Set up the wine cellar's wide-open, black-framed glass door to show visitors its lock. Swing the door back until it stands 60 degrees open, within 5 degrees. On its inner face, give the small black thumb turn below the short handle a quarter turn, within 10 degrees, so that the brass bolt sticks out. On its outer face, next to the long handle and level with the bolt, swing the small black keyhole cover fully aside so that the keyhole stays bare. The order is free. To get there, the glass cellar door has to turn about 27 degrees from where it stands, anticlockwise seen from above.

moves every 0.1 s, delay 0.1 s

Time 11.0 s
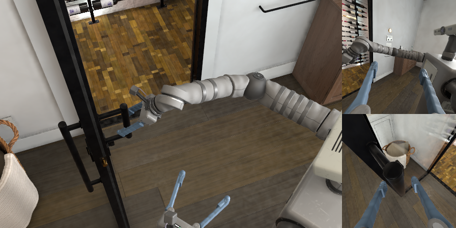C554 R453771437430571510513499599054e573747463 L522728357552507585585503447124e506803283

R501500501500500500460
R502500502500500500465e503496504
R507500505500499500500e507497509
R513500508500498500500e512499515
R521500514500496500500
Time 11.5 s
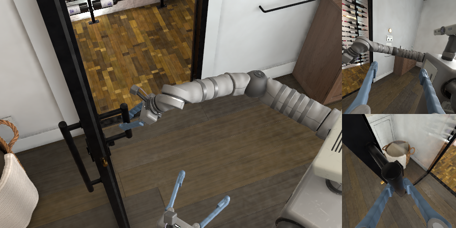C554 R455771439430571509513500599025e575746465 L522729357552507585585502448124e506803283

R529500520500495500500 L501500501500500500494
R537500527500493499500 L498502504
R542500532500492499500 L494505510499501501487
R546500537500492499500 L488511520497501502500
R548500541499492500500 L481517529496502503493
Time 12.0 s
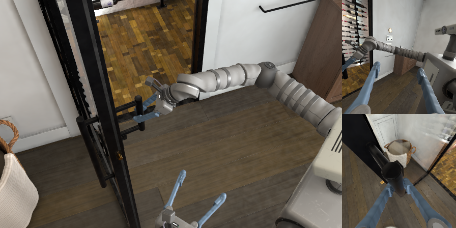C554 R470771450429571503503499600025e589749480 L520730360553508584585503447111e505803283

R548500543499492500500 L475523539495502503500
R547500544499492500500 L470528546495503503493e488491512
R545500545500491499500 L468531551494503504500e486489518
R543500545500491499500 L468532553494503504493
R542500546500491500500 L469532553494503505500
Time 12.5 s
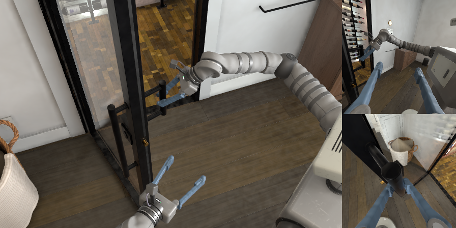C554 R490771468430571493490500599025e612752494 L508742380557517580581503442090e500799289

R541500548500492500500 L470532554494502505493
R540500549500492500500 L471533554494502505500
R539500550500492500500 L472533554494502504494e486488536
R538500552500492500500 L473534555494503504500e487488540
R536500552500492500500 L475534556494503504500e488487542
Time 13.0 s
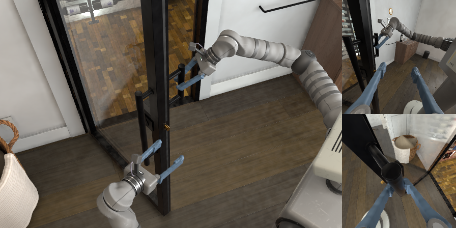C554 R506771487431571484477500597025e627754499 L497755401559527576578502438077e494794299

R532500549500493500500 L478535556494502505500e490486543
R528500544500494500500 L480535556494502505500e492485545
R522500536500495500500 L482535557494502505500
R517500527500496500500 L484536557494502505500
R511500517500497500500 L487536557494502505500
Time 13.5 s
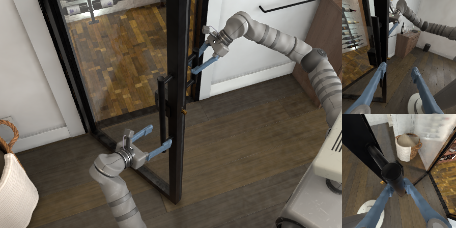C554 R519771507433571477467500595025e638754501 L487770426561537570575501434077e490788318

R507500509500498500500 L490537557494503505500
R503500502 L494537557494503504500
R501500498500499500500 L498537557495502504500
L502534553496501504500
L504530546497501504500
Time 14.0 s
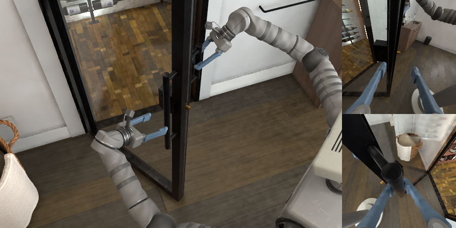C554 R522771511434571476465499594025e639753501 L484788452562547563571500430077e492777346

L504522535
L504515524
L502508513499499501500
hold
hold
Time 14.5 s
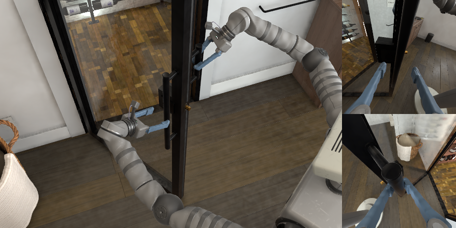C554 R522771511434571476465499594025e639753501 L486795462561550561571500429077e496773357

hold
L503502502500501500500
L507505505500502500500
L513508509500503500500
L516511511500504500500
L519513512500505500500
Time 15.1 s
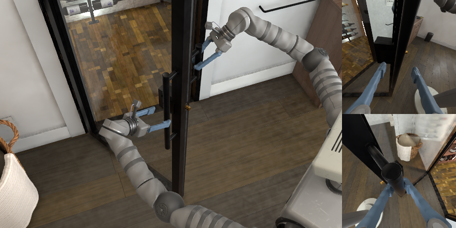C554 R522771511433571476465499594025e639753501 L488796464562550560569500428077e497773359

L520513512500506500500
L521513511500506500500
L520513510500505500500
L519512508500505500500
L518510507500505500500
